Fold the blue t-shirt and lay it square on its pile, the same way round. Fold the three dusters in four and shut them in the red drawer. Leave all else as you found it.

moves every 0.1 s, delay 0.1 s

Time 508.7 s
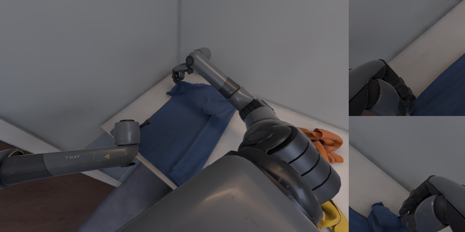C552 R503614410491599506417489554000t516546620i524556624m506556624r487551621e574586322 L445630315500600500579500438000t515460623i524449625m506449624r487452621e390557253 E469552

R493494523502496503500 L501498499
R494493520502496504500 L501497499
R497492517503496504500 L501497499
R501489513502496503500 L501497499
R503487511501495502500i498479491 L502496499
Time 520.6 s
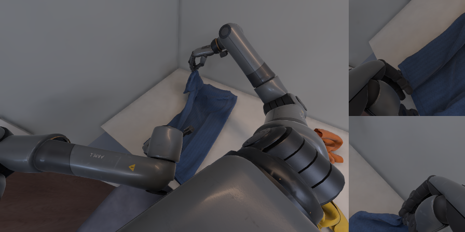C552 R524591403484599506410483539000t515548620i524554624m506557625r487550621e589576316 L488619291519597482572474436026t517475624i525432625m506432624r485431621e407558269 E469552

R472508519501505500500
R472512520501505500500
R473515519500505500500
R483510512
R494504504501502500500
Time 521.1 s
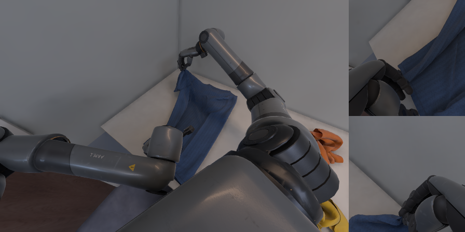C552 R510596412485599507413484546000t515548620i524554624m506557625r487550621e579577323 L488619290519597482572474436026t517475624i525432625m506432624r485431621e407558269 E469552

R500500499
hold
hold
hold
hold
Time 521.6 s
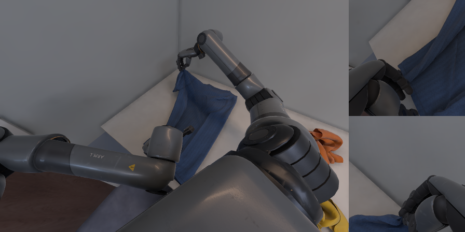C552 R510596412485599508414483547000t515548620i524554624m506557625r487550621e579577323 L488619290519597482572474436026t517475624i525432625m506432624r485431621e407558269 E469552

hold
hold
hold
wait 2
R502498499
R511493492500499500500
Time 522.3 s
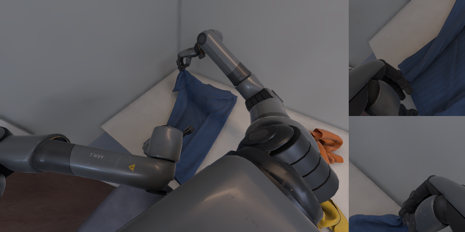C552 R510596412485599508414483547000t515548620i524554624m506557625r487550621e579577323 L488619291519597482572474436026t517475624i525432625m506432624r485431621e407558269 E469552

R521487485
R525486482500498501500
R525489482
R525493482500498500500
R524496483
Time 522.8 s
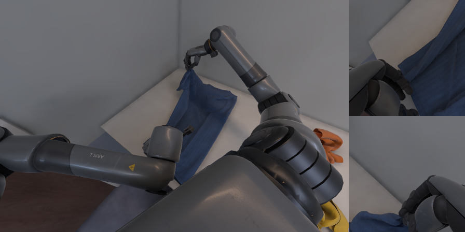C552 R521591405484598508412482545000t515548620i524554624m506557625r487550621e587576318 L488619291519597482572474436026t517475624i525432625m506432624r485431621e407558269 E469552

R523501482501497500500
R524505482502496499500
R524510483502496499500e516504479
R523513483502496500500
R522517483503496500500
